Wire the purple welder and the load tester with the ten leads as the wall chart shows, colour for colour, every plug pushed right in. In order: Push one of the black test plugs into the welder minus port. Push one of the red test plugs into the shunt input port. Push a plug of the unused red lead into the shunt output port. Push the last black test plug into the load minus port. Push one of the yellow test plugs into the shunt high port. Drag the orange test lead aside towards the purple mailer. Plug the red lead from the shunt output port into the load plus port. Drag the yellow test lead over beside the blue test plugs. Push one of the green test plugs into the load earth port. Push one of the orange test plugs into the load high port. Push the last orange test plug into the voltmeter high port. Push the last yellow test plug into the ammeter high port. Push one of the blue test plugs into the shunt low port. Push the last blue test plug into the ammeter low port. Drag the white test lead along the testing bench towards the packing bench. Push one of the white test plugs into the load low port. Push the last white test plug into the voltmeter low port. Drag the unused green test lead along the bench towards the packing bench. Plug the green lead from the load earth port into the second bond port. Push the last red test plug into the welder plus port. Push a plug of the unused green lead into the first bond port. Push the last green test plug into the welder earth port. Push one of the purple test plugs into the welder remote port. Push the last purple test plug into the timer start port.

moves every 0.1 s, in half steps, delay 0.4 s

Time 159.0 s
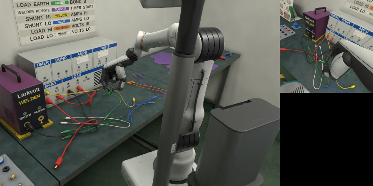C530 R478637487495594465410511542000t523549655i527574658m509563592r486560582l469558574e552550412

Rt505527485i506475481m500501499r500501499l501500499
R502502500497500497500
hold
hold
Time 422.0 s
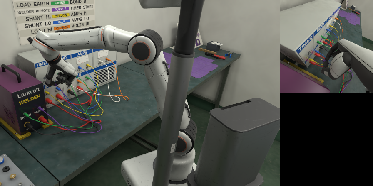C530 R408639495466594503556518581000t526553654i527577656m509564589r486562580l469559572e512560429

R504498499
Rl501500500
Ri502491495m500500501
hold
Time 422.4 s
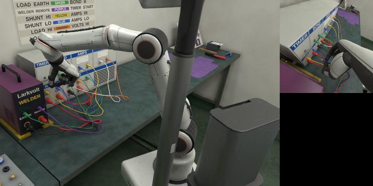C530 R411639492466594503556518581000t526553654i528577656m509564589r486562579l469559572e515558428

hold
R488498511
R474498522
R464500532
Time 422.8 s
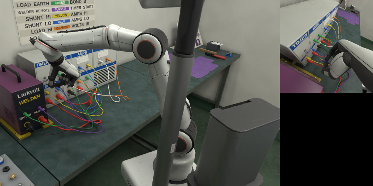C530 R411639492466594503556518581000t526553655i526578657m509564588r486561579l469559571e515558428

R461498535500498500500t503514493i502488493l500500501
R464498532t503516491i503486491
R471496527t503519490i503484490
R479496519t503521488i503481488
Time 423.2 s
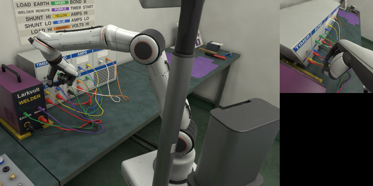C530 R408639494466594502556518581000t526553655i526578657m509564589r486561579l469559571e512560429

R488498511t503520489i501481488
R495498505t503517490i499483489l501500500
Rt503513493i501487493m500501498r499501499l501501499
Rt502511494i501490495m500500499
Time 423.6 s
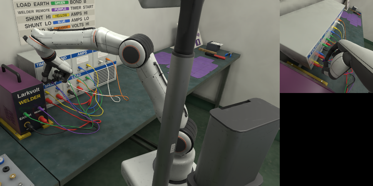C530 R400639501467594502555518581000t526553654i529578657m509564589r486562579l468560572e503566434

hold
Ri500490494r500499500l500499501
hold
hold
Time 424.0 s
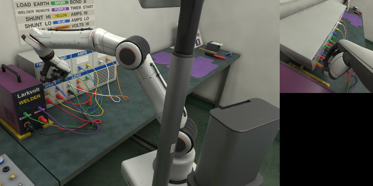C530 R398639503467594502555518581000t526553655i529578657m509564589r486562579l469560572e501567435

hold
hold
hold
hold
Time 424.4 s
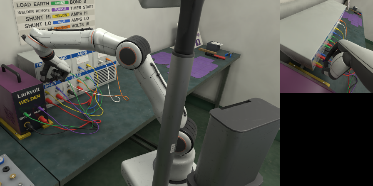C530 R398639503466594502555518582000t526553655i526578657m509564588r485561579l468559572e501567435

R498496500
R495496503
R495496505
R495496507
R495496507
R495500505
R497498503
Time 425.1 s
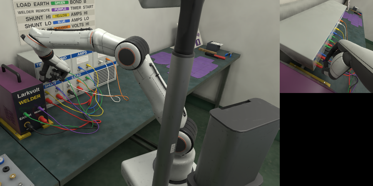C530 R397639504467594502555518581000t526553655i526578657m509564588r486561579l468559572e500568435

hold
hold
hold
hold
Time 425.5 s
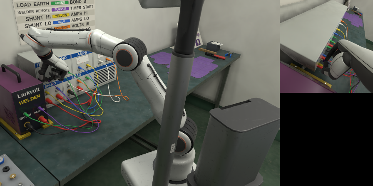C530 R395639505467594502555518582000t526553655i526578656m509564588r486561579l468559572e498570436

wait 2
R502498502
R498498502500502502500
R497498505503502503500t502512493m500500501l501500500
R495498505503502505500t503515492i503487493
R495496505503502503500t503517490i503485491
R493496508503504503500t504520489i504482489
